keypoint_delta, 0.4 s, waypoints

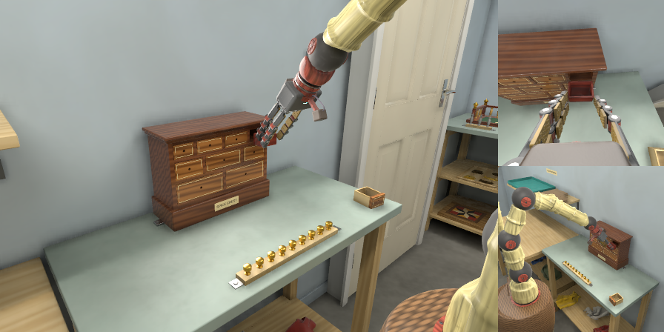R 66 237 874, -37 79 48, 79 0 61, 54. Base. Camera 462, 0 35 94, 100 0 0

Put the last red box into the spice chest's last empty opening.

R500499505504500502483500492 B500500500
